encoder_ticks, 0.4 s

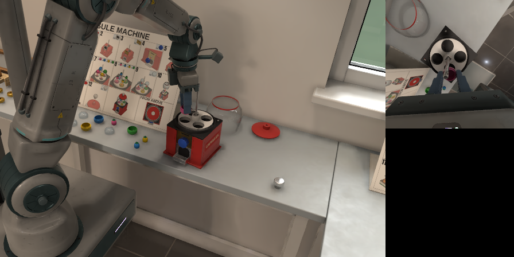R joints -56 16 22 107 -11 55 -134, 198 447 164, 6 5 -100, 59 -81 -1, 30. Torso joints 394. Base. Camera 535 -426 718, -28 78 -56, 92 38 7
1413,2232,2294,3265,1927,2670,528,30,394,0,0,2048

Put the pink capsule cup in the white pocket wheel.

1408,2259,2291,3293,1908,2617,548,25,394,0,0,2048
